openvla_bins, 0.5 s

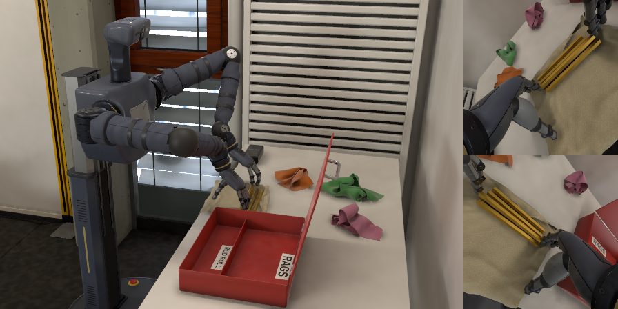R -7 173 1978, -25 90 36, 95 30 -9, 96, tips 15 -12 123, 21 101 125, 4 106 125, -13 107 121, -28 104 102. L 41 105 2171, -3 90 43, -93 -19 31, 96, tips 15 12 123, 21 -94 127, 4 -107 125, -13 -107 122, -28 -104 102. Base. Camera 1747, 0 -93 -38

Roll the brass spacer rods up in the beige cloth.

120 129 130 128 128 128 255 128 128 128 128 125 129 128 128 128 128 128 128 128 128 128 124 130 130 128 128 128 255 128 128 128 128 125 127 128 128 128 128 128 128 128 128 128 128 128 128
